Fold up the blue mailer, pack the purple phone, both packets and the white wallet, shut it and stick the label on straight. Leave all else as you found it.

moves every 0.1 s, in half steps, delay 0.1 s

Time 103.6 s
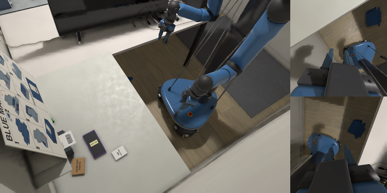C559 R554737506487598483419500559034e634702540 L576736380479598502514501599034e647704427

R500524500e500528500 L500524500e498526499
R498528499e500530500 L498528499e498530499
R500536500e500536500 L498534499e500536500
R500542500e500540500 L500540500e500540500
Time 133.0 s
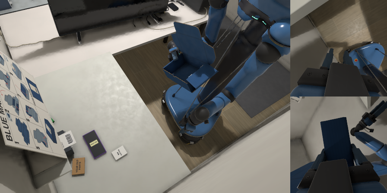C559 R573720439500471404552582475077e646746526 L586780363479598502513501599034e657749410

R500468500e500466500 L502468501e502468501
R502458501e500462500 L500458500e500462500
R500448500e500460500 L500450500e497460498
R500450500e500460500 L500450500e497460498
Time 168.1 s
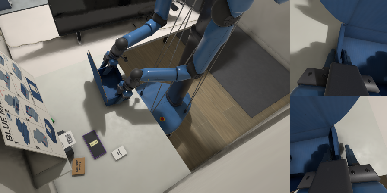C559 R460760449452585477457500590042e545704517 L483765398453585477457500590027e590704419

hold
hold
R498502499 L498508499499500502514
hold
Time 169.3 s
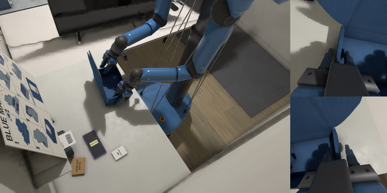C559 R459756449452585477457501590042e545704517 L483763398453585477457500590041e590704419

R502450501 L502422501
R500454500 L500424500
R498464499 L497442501
R498480499 L497466501
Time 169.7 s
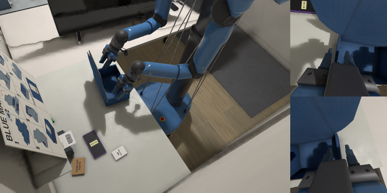C559 R459745449452585477457501590042e545704517 L484746398452585477457500590041e591704419

R498492499 L498486499
hold
hold
hold
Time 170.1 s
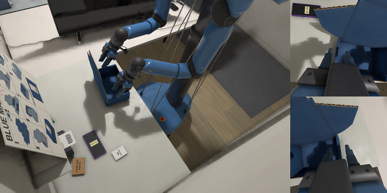C559 R459742449452585477457501590042e544704517 L483742398452585477457500590041e590704419

hold
hold
hold
L500502500
hold
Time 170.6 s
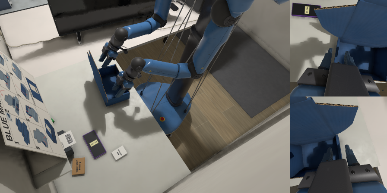C559 R459742449452585477457500590042e544704517 L483742398452585477457500590041e590704419

hold
hold
R521492544510482490500 L525494467502516489500
R543486586518462481500 L554488433504530481500
R551482598520454478500 L564486421505536479500
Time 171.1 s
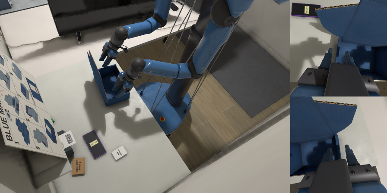C559 R460742450454586477455500589042e546704518 L484742397453585478459501591041e590704419

R553482600520454478500 L564486421504536476500
R552482601520454478500 L561486418504536476500
R546484595519456476500 L561486418504536476500
R528490558513472485500 L560486420503534478500
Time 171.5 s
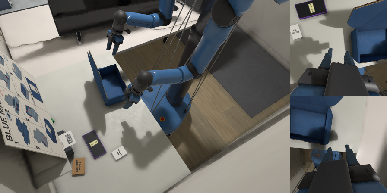C559 R472737474479596479425498566042e553704521 L499739377465594494488502599041e587704417

R511496520 L554488428502530480500
R503500502 L536492452500520486500
R500500500 L518496478500508493500
L506498495
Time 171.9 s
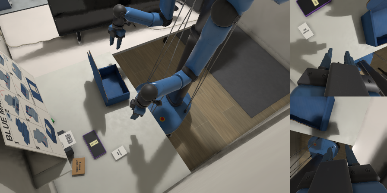C559 R476736482488598482417500556042e554704520 L510736363478597502510500600041e581704411

hold
hold
hold
L501500498
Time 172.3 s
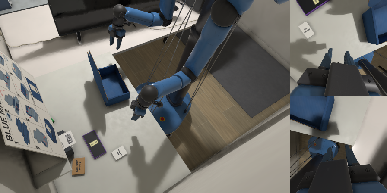C559 R476736482488598482417500556042e554704520 L511736362479598502511500599041e580703411

B504503495
B511509485
B519516475
B525521468
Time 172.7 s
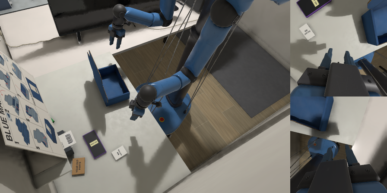C559 R476736482487598482418500558042e553704518 L508735362479598502513500599041e578703408

L496506492501502498500 B531525461
B535527456
B536529452
B536529452
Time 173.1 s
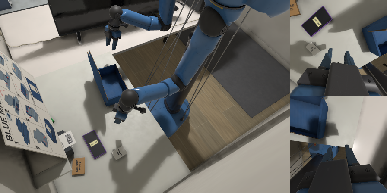C559 R469736479486598484426500567042e551704507 L487736356480598505525500597041e562703394

B535527454
B532525459
B527522465
B520517473
